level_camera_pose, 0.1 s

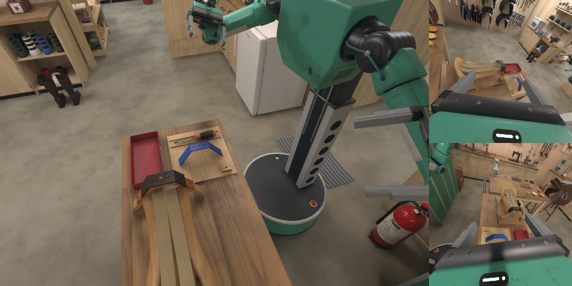R -33 330 812, 6 41 -91, -90 -38 -22, 110. L 225 274 228, -88 41 26, 19 -20 96, 110. Base. Camera 798, -2 73 68, 100 3 0
R492582453506541409410462478110 L556568307412541526519480596110 B500500500

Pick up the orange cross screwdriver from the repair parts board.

B541532463
